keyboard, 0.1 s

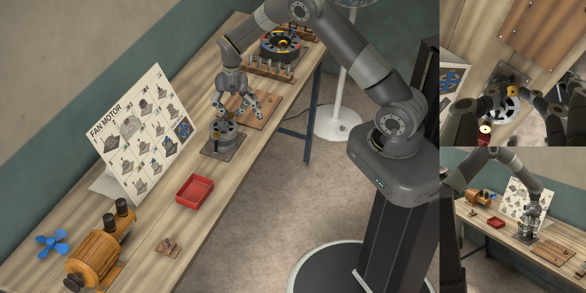R 32 1330 1620, 0 100 0, 100 0 6, 19, tips 0 -22 175, 30 102 174, 0 20 178, -30 101 174. Base. Camera 1442, 0 68 73, 100 1 0

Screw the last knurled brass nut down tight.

> a1 s1 e10 x15 ring 0 -3 2
